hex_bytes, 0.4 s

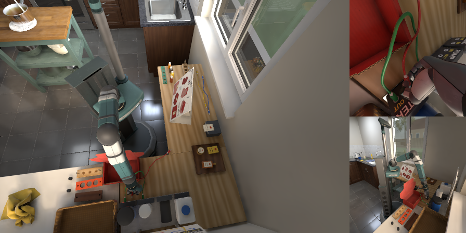R -215 1218 0, -47 71 -53, 81 58 5, 2, tips 19 34 106, 18 58 108, 6 45 63. Base. Camera 2037, 6 89 44, 100 -6 0

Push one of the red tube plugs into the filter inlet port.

83A86E8D481778373FFFF800800800800800800800800800800800800
